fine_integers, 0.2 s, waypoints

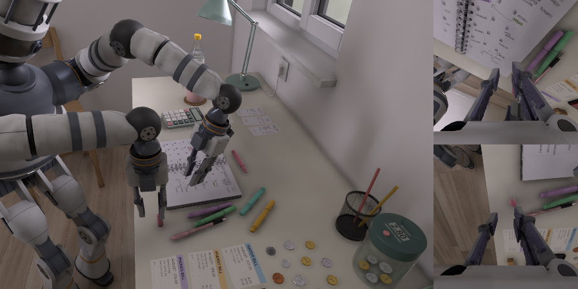R 478 14 85, -1 -1 -100, 74 68 -1, 32. L 491 164 88, -23 -24 -94, 96 -23 -18, 24. Camera 847 -333 635, -41 70 -59, 85 53 4
47827,1376,8525,-12624,-28721,182,3165,49076,16444,8766,23699,19286,-5249,2420

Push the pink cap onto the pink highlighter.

47928,3757,7684,-12472,-28879,32,3165,49671,28672,7766,17655,26070,-2462,2421
